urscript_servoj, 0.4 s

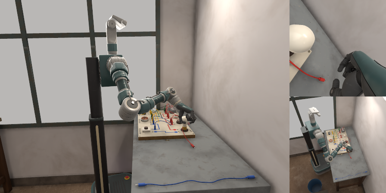R joints -1 52 -12 118 7 -85 38, 446 -390 922, -10 -40 -91, 95 -31 3, 10, tips 18 29 106, 18 65 108, 6 44 74, -10 40 66, -22 40 59. Torso joints 789. Base. Camera -75 -1246 1323, 27 94 -22, 96 -28 -2
servoj([-0.0207, 0.9054, -0.2057, 2.0585, 0.1302, -1.4818, 0.6672])
rq_move(229)
set_thumb([0.018, 0.029, 0.106])
set_index([0.018, 0.065, 0.108])
set_middle([0.006, 0.044, 0.074])
set_ring([-0.010, 0.040, 0.066])
set_little([-0.022, 0.040, 0.059])
set_torso([0.789])
set_base([0.000, 0.000, 0.0000])

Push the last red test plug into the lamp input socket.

servoj([-0.0753, 0.9313, -0.3324, 1.8270, -0.0617, -1.1716, 0.5711])
rq_move(228)
set_index([0.018, 0.064, 0.108])
set_base([0.000, 0.000, -0.0003])
